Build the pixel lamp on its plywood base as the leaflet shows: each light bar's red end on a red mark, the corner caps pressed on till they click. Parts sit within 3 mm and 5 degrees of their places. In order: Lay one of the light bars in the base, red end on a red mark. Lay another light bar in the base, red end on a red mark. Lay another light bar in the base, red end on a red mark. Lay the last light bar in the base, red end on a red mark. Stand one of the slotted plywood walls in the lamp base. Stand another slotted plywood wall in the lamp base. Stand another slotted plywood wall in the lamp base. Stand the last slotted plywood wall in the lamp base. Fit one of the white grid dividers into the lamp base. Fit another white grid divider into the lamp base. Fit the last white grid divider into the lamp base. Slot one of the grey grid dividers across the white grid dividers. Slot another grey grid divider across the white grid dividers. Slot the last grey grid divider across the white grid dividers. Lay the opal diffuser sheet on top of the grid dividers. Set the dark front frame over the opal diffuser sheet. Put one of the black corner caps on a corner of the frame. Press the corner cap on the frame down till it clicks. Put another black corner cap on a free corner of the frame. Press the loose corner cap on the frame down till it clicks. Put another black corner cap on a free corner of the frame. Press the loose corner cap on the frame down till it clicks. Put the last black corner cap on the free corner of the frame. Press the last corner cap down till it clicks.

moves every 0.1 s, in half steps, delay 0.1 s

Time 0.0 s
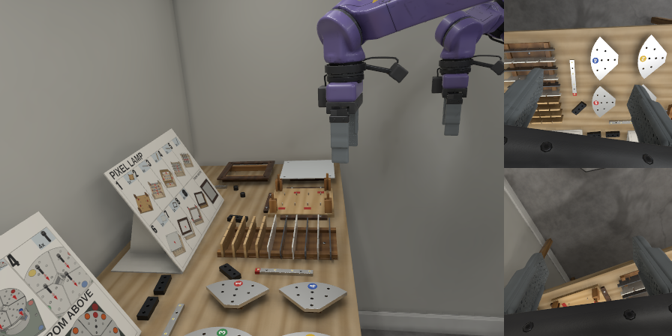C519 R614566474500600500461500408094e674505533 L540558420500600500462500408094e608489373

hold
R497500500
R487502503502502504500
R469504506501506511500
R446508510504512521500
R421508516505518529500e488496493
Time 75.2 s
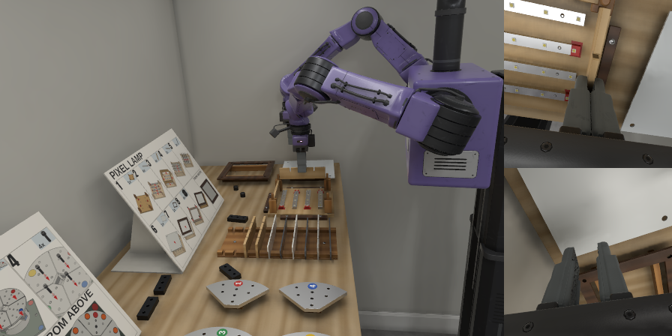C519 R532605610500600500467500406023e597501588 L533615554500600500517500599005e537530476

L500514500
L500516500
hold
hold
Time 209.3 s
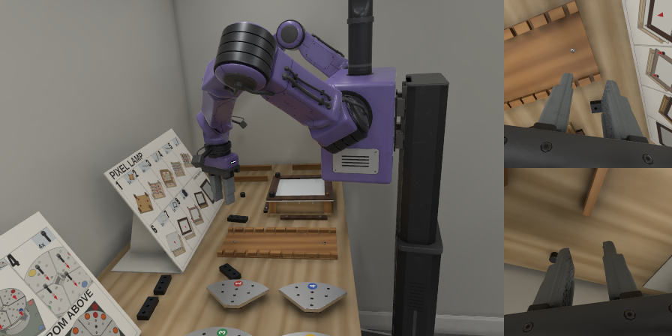C519 R455611598480598499526504403034e533505587 L473606483500600500423500564034e497511413

R402536565492572507500
R424560544495550506500
R450576524499526504500
R468576511500512503500
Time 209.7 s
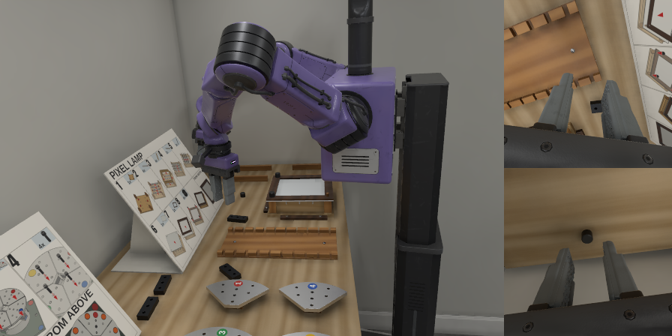C519 R439617609477597503486500401034e523520586 L473606483500600500423500564034e497511413

R482554503
hold
hold
R501502498
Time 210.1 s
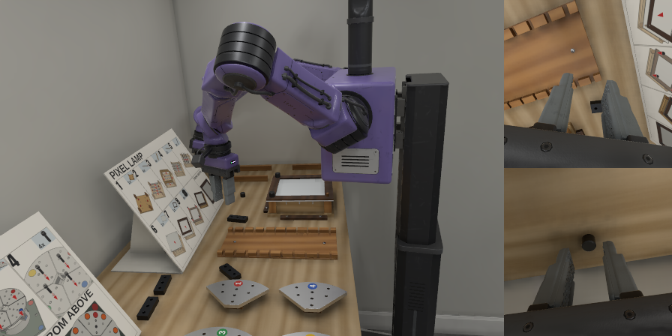C519 R436626610477597504483500401034e519530587 L473606483500600500423500564034e497511413

hold
hold
R497518500
R493534499502500501500
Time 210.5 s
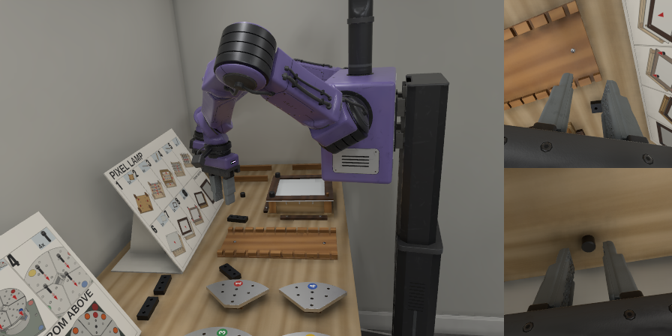C519 R436626609476597504483500401034e519530586 L473606483500600500423500564034e497511413

R490546500
R489544501
R492530501
hold
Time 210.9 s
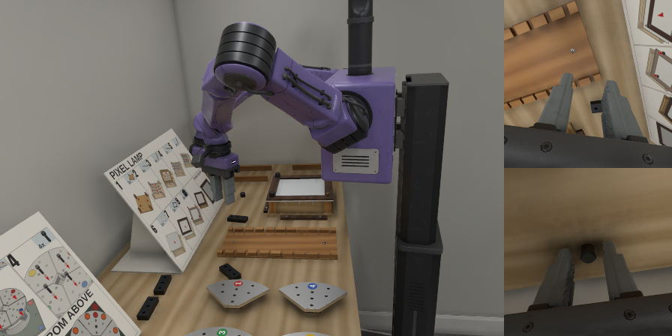C519 R435632609476597504483500401034e517535587 L473606483500600500423500564034e497511413

hold
hold
R500498500500500500466
hold
hold
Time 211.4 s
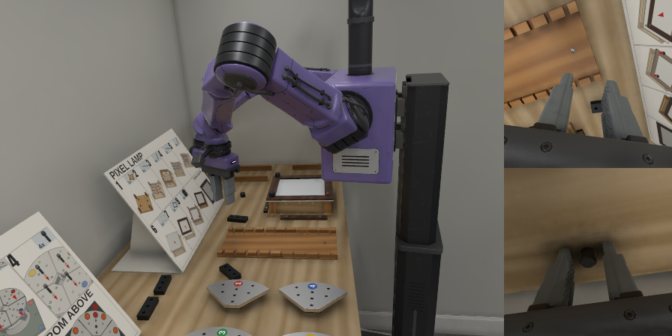C519 R434634609476597504483500401030e517537587 L473606483500600500423500564034e497511413

hold
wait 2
R504486498
R508470499
R514442498
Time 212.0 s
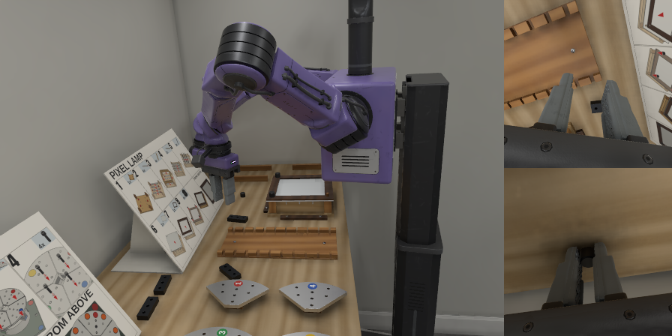C519 R434633609476597504483500401017e517537587 L473606483500600500423500564034e497511413

R521424496
R524412496
R524412496
R520426498
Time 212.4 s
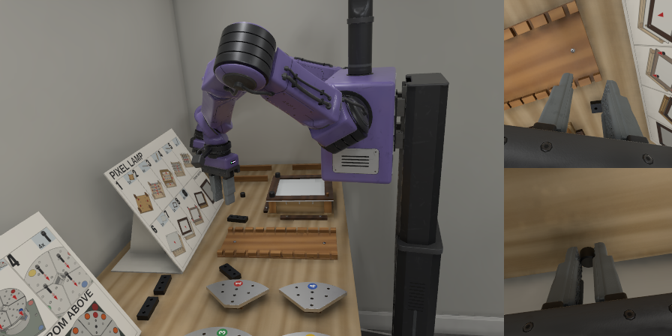C519 R437623609475597505483500401017e520527586 L473606483500600500423500564034e497511413

R514444498
R508468499
hold
hold
